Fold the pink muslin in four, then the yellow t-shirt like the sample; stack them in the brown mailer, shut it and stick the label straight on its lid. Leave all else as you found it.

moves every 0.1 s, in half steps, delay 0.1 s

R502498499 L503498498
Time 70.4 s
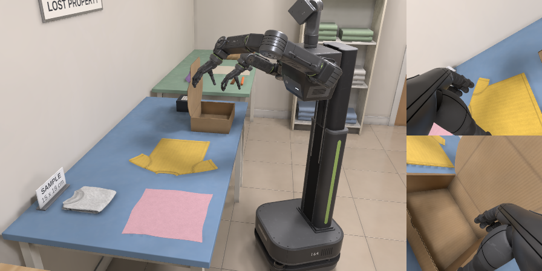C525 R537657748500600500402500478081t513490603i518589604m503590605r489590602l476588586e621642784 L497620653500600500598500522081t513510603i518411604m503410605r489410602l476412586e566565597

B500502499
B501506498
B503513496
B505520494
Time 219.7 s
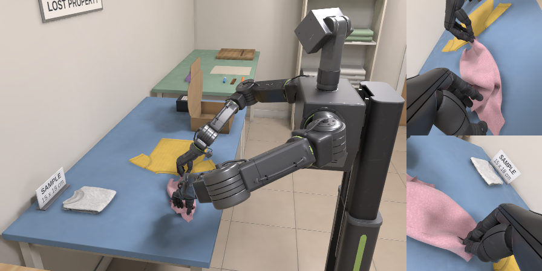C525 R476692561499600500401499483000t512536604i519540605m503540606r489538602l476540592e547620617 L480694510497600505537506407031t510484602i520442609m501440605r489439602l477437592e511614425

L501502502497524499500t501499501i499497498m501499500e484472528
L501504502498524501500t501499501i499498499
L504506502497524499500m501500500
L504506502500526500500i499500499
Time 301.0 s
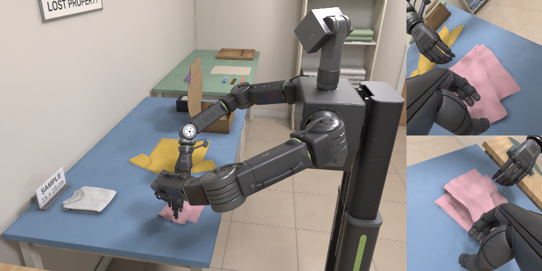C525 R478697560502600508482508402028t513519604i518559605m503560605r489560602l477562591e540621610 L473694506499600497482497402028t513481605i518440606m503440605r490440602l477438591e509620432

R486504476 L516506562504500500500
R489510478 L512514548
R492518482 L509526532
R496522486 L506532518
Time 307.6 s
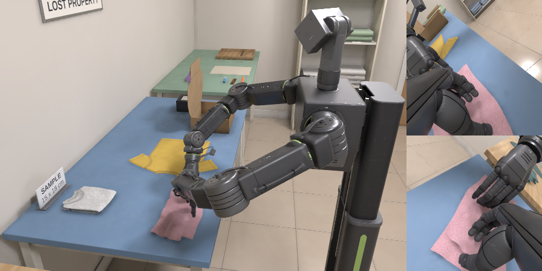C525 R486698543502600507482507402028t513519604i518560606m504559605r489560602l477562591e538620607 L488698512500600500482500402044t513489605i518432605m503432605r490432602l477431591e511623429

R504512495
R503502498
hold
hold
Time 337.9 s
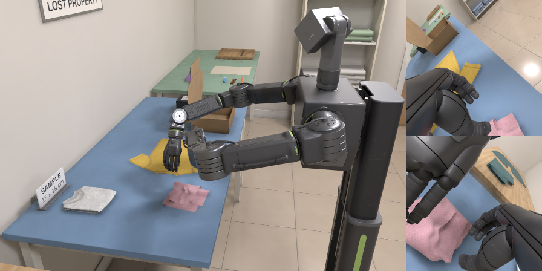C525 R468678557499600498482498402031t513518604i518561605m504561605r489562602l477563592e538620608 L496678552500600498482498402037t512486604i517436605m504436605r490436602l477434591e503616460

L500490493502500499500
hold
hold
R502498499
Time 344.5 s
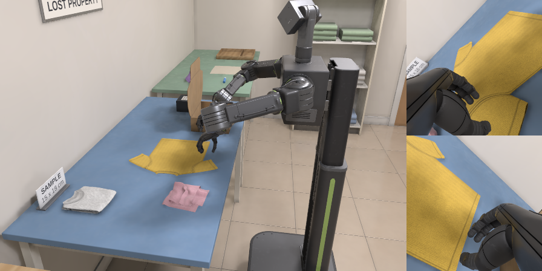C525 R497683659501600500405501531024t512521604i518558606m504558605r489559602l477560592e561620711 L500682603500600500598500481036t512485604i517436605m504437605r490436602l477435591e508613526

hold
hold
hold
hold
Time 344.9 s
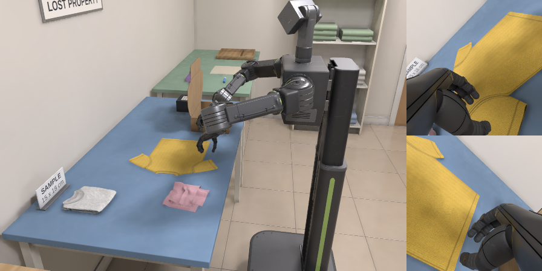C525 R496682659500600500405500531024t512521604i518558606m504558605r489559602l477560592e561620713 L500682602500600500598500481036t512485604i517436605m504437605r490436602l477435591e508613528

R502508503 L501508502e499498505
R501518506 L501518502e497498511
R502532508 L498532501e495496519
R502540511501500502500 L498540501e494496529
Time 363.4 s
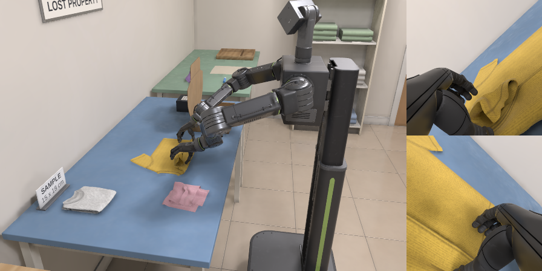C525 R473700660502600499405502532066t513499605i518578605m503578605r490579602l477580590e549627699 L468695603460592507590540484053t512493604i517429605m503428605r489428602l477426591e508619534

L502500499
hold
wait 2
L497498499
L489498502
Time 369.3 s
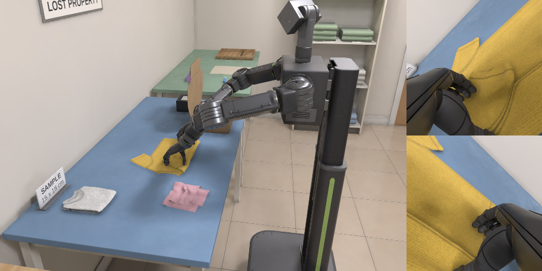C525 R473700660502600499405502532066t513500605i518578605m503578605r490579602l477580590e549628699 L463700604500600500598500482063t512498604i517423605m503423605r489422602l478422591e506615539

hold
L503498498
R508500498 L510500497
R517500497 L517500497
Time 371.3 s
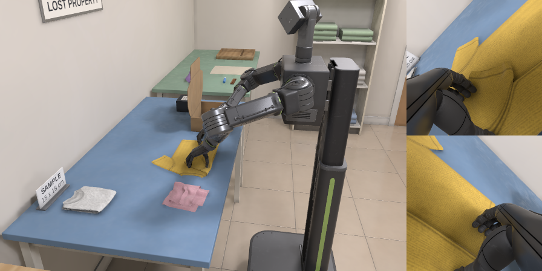C525 R500701655501600499405502532067t512499604i518579605m503579605r490579602l477580590e561631708 L490700600500600500598500482064t513499604i517423605m503422605r489422602l477422591e509618529

hold
Rt500500501m500499500
Lt500501500
R502496499t500505501i500496500m500497500r500498500l500499500 L502498499t500497500i500504500m500503500r500502500l499503501
R498474501t500510500i500491500m500492500r500492500l500494502 L497476499t500491500i500510500m500509500r500508500l499508501
R494452501503500501500i500487500m500488500r500489500l500490502 L493452500t500488500i500513500m500512500r500512500l500511501
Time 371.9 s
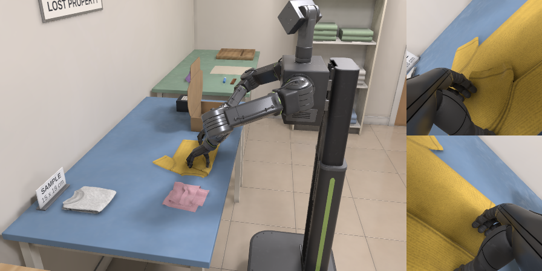C525 R500700655502600499405502532063t512502605i518576605m503577605r490578602l477579590e561631708 L490700599500600500598500482060t513497604i518425605m503424605r489424602l477425592e509619529

R486454504502500503500t500509499i500487500m500488500r500489500l500487501 L481452504t500497500i500501500m500505500r500507500l500503499e493464500
R480472505t500509500i500488500m500488500r500488500l500487500 L470470508t500486499i499507500m500503500r500506500l500503498
R471488510t500510500i500495500m500495500r500490500l500494500 L455488515t502472494i499515498m500506499r500505500l499502499
R463494513t500509500i500496500m500495500r500495500l500495500 L441494519t500498500i500504500m500504500r500503500l499502500
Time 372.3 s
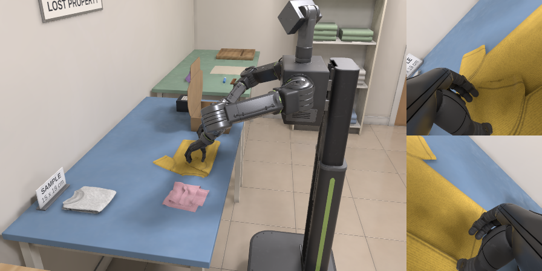C525 R497694656501600500405501532035t512514605i518560605m503562605r490563602l477563592e561628709 L486694600500600500598500482037t513483604i518435605m503433605r489434602l477433592e508614529

R456496517t501505499i500496499r500497500e482488492 L430496523501500502500t500499500i500502500m500503500
R451496520t502518495i499488497m500492498 L420494526t499512502i500494501m500500501
R448496522501500502500t500503500i500499500m500499500 L414494528e492494542
R446498523t501511497i500496499m500497499 L412496529
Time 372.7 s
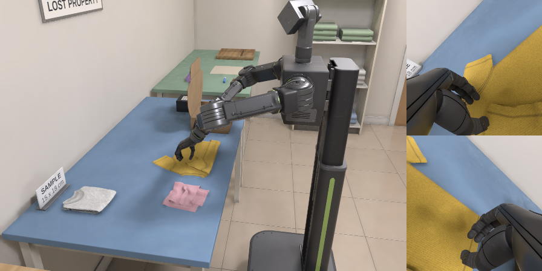C525 R489693659501600500405501532014t513528602i517552604m503556604r490559602l477560592e558626708 L474693605500600500598500482031t513481604i517438605m504437605r489436602l477435592e507613533

R446498523t499492502i500506502m500502501 L412496529
R448498522 L414498528
R449500521 L418500526t500501500
R451506520 L425506523
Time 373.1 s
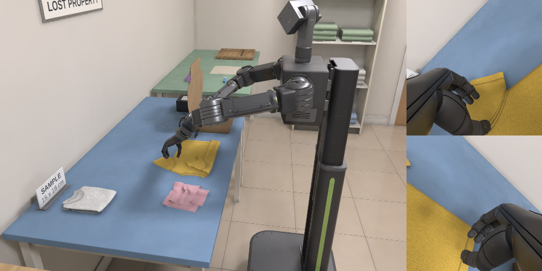C525 R479693663501600500405500532022t513523604i517557606m503557605r490558602l477560592e555626706 L458693610501600500598499482035t513484604i517437605m503437606r489436602l477435592e506613542

R462516514 L443520518e507524554
R473528509 L462532511500500504500e508528549
R489534504501500502500 L481538504
R496532500 L494534501
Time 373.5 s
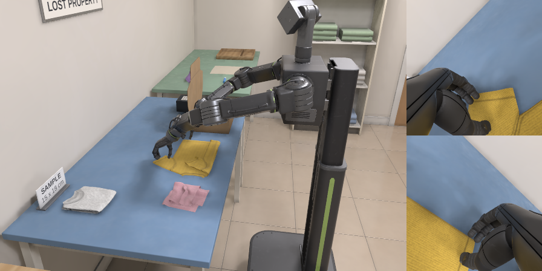C525 R473697666501600500405501532024t512521604i517558606m503558605r490558602l477560592e552627703 L448697613500600500598500482035t513485604i517437605m503437606r489436602l477435592e507617551

R502522499 L502522499
hold
L503502498500500500500
hold
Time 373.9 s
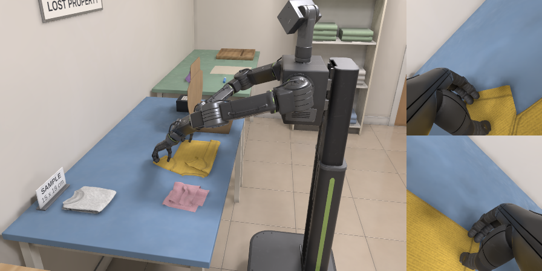C525 R472701666500600500405500532024t512521604i517558606m503558605r490558602l477560592e552629701 L447701614499600500598501482035t513485604i517437605m503437606r489436602l477435592e508620553

hold
L502500499
hold
R502502499 L502502499
Rm500501500
L503502498
hold
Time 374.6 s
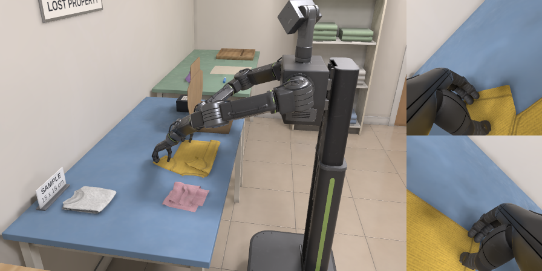C525 R472701666500600500405500532024t512521604i517558606m503558605r490558602l477560592e552629701 L447701614499600500598501482035t513484604i517437605m503437605r489436602l477435592e508621554

R502504499 Li501500500
Ri501500499
L502504499
Rt501499501 Li500501500m500500499
Lt500500501
Ri500500501
hold
Rt500498500 Lm500500501
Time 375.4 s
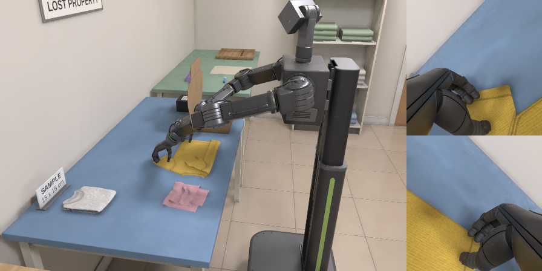C525 R472701666500600500405500532024t513521605i518558605m504558605r490558602l477560592e551629701 L447701614499600500598501482035t513484605i518437605m504437604r489436602l477435592e508621554

Rt500503500i499497500m500498501r500497500l500497500 Lt500497500i500503500m500501501r500503500l500503500
R503502498t500505500i499494500m500496501r500494500l500495500 L503504498t500494500i500505500m500504501r500506500l500505500
R507502496i500494500m500495500l500495500 L508502498i500505500m500505500l500505500
R507504496t500506500i500494500m500494500r500494500l500495500 L508502498t500494500i500505500m500505500r500506500l500505500
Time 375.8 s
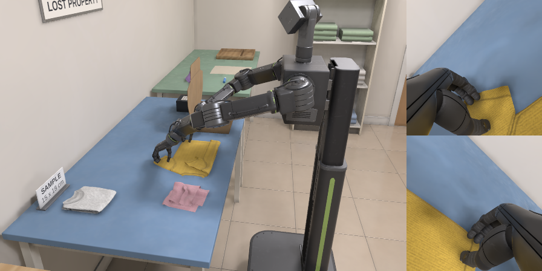C525 R473701666500600500405500532018t513524605i517554606m504555606r490554602l476556592e552629701 L448701614499600500598501482029t512482605i518440605m504439605r489440602l477438592e508621554

R510504497t500506500i500494500m500494500r500494500l501495500 L510504497t500494500i500505500m500505500r500506500l500505500
R510504497t500506500i500494500m500495500r500494500l501495500 L509504495t500494499i500505500m500505500r500506500l500505500
R510504497t500506500i500493500m500495500r500494500l500495500 L509502495t500493499i500506500m500505500r500506500l500505500
R508504498t500506500i500493499m500495500r500494500l500495500 L509502495t500494500i500506500m500505500r500506500l500506500
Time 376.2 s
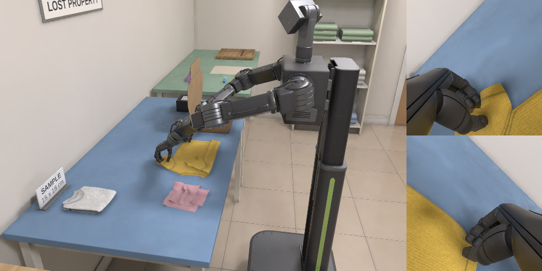C525 R474701665500600500405500532005t512530605i518547606m504548605r490547603l477550592e552629702 L449701613499600500598501482017t512475605i518446605m504445605r489448603l477444592e508620553

R508504498t500507500i500492498m500495500r500494499l500495500 L510504497t500496500i500506500m500505500r500506500l500506500
R508504498t501508499m500494500r500494499l500495500 L511504498t500495500i500506500m500505500r500506500l500506500
Rt500508499i500497499m500494499l500495500 L511502498t500495500i500506500m500505500r500506499l500506500
R504504500t500504498m500493499l500495500 L510502497t500495500i500506500m500505500r500506499l500506500
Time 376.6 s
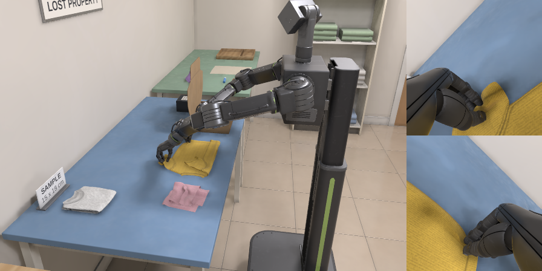C525 R475701665500600500405500532000t512533606i518544606m503544606r490540602l477544592e553629702 L450701613499600500598501482004t512469605i518454606m504452605r489455603l476452592e508620551

Rt502521493i498488495m500494497 L510504497t500495500i500507499m500505500r500506500l500506500
Rt504534485i497481492m501491495 Lt500493500i500507498m500506500l501505500
Rt507544476i497477488m501489493 L508504498i499504498m500506499
Rt507539477 L505504497t500497499i499503499m500507499
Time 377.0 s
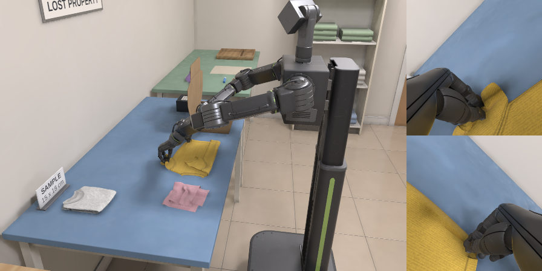C525 R475701665500600500405500532000t510539604i518538604m503540605r490538602l477540592e553629702 L451701613499600500598501482000t512467606i519456606m504456606r489461603l477459592e507620551

Lt502480493i498511495m500506497
Lt504466485i498518492m501510495
Lt507456475i497524487m501512492
Lm501513493
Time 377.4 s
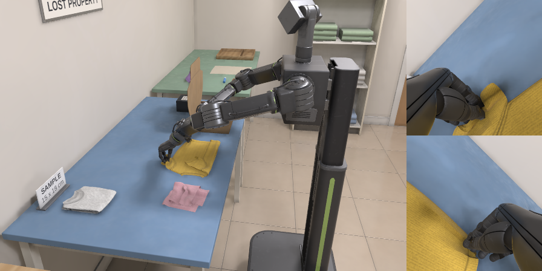C525 R475701665500600500405500532000t512542604i518538604m505540605r490538602l477540592e553629702 L452701613499600500598501482000t512466606i518457606m504457606r489462602l477460592e507620550

hold
Lt506458476
hold
Lm502511493
R503498498501500502500 L505496497501500502500
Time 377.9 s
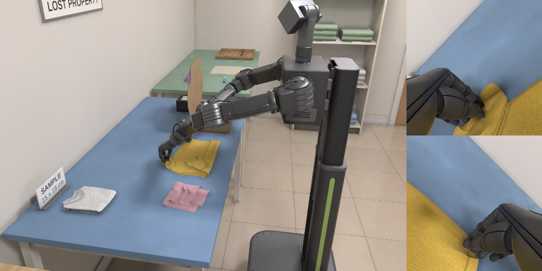C525 R475701665500600500405500532000t512542604i518538604m505540605r490538602l477540592e553629702 L452701613499600500598501482000t512466606i518457606m503459606r489462602l477460592e507620550

R503496498 L510490497
R505492497500500504500 L513480495500500504500
R505488497501500506500 L516472495501500506500
R507486496502500508500 L516468495
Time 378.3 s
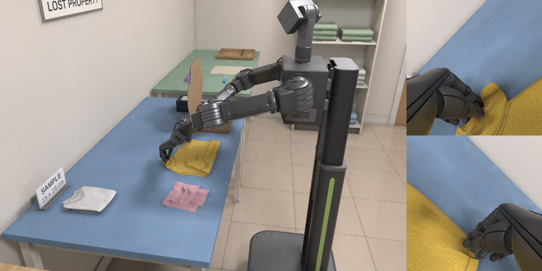C525 R475700665498600501405498532000t512542604i518538604m505540605r490538602l477540592e553629703 L453699613497600500598503482000t512464605i518456606m502460605r489462602l477460592e507619549

R508486498501500506500 L517468497503500505500
R506488499501498506500 L514472496500500504500
R504492500 L512478497500500504500
R503494498502500503500 L508484498
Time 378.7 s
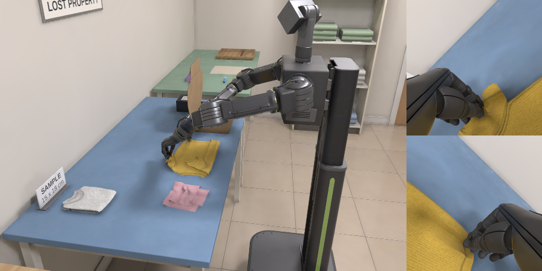C525 R476698665494600502405494531000t512542604i518538604m505540605r490538602l477540592e555629704 L455694612494600501598506482000t512464605i519457606m502460605r489462602l477460592e506616545

hold
hold
R501498497500500500500
hold
hold
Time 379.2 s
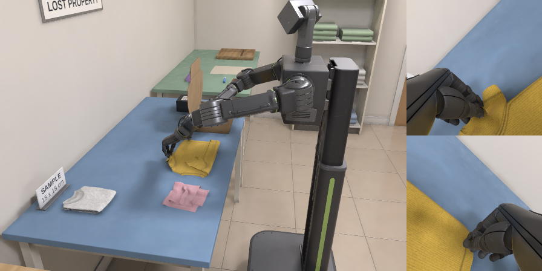C525 R476698665493600502405493531000t512542604i518538604m505540605r490538602l477540592e555629704 L456692612493600501598507482000t512464605i519457606m502460605r489462602l477460592e506615544

Rt501495500i500503501m498502500r500504500l500504500
Rt500495500
Ri500503501m498502501
Rt501503498i500498499m499500500
Rt501501499i501500500m500500501
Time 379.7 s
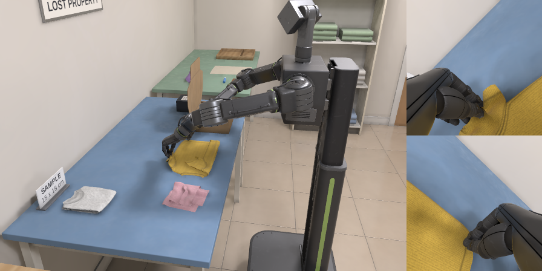C525 R476698665493600502405493531000t511540603i518540605m503541605r490542602l477543592e555629704 L456692612493600501598507482000t511464605i519457606m502459605r489462602l477460592e506615544

Rt500500499i501501501m500500501
hold
Rt500498500i501502501m499501501
Rt499499500i502503501
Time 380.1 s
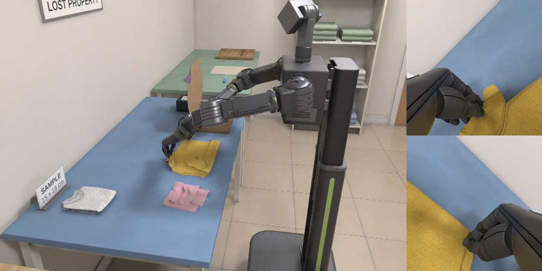C525 R476698665493600502405493531000t511540602i519539604m503541605r490542602l476544592e555629704 L456692612493600501598507482000t511464605i519457606m502459605r489462602l477460592e506615544

R502498499t499495501i502506502m499504501r500503501l500503500
R500496500499500498500t499486502i502513504m499513502r500507501l499511501
R497494499t499477501i501520502m499520502r499515501l500518500
R496492500498500497500t500480500i499516500m499515500r499518501l500514500
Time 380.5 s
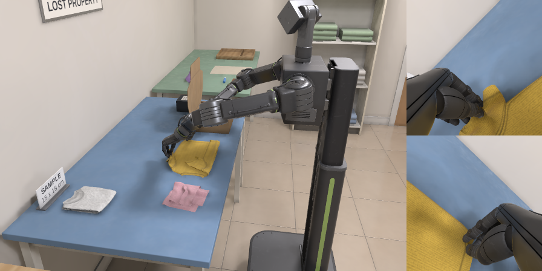C525 R476698665494600502405494531005t510531604i521548607m501549607r490547603l476551593e555629704 L456692612493600501598507482000t511464605i519457606m502459605r489462602l477460592e506615544

R495494499500500496500t501488500i500512499m501511499r500512499
R493496497499500494500i499509498r501506499l501505499
R491498496i498504498m502502499
R489500497498500497500t501500500r500501500
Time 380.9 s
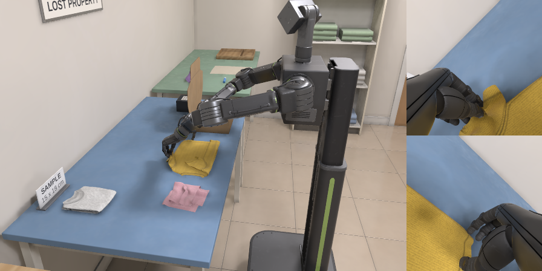C525 R475697665497600501405497531035t511515604i520564607m502563606r490562602l477563592e554628704 L456692612493600501598507482000t511464605i519457606m502459605r489462602l477460592e506615544

R492502498498500497500i499499499l500501500
R496506498
R502510499t501501501i499499500
R503512498
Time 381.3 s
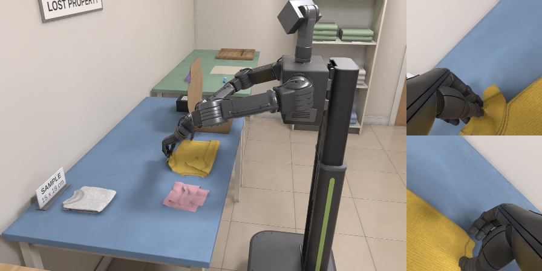C525 R473698664499600500405499531035t511516604i519563605m503563606r489563602l477565592e552628702 L456692612493600501598507482000t511464605i519457606m502459605r489462602l477460592e506615544

R502512499
R502510499
R502508499
hold
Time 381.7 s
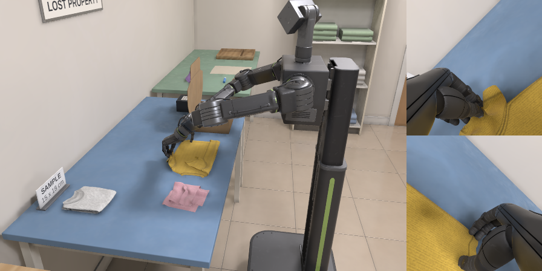C525 R473700664499600500405499531033t512516605i518562605m503563606r489563602l477565592e552630702 L456692612493600501598507482000t511464605i519457606m502459605r489462602l477460592e506615544

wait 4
R502500499
R502502499
R502504499
R502504499
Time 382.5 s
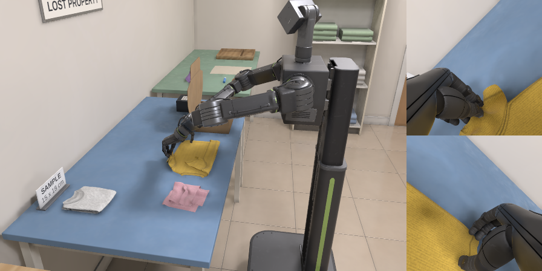C525 R473701664499600500405499531033t512517605i518562605m503563606r489563602l477565592e552630701 L456692612493600501598507482000t511463605i519457606m502459605r489462602l477460592e506615544

Rt501500500
hold
Rm501500499
hold
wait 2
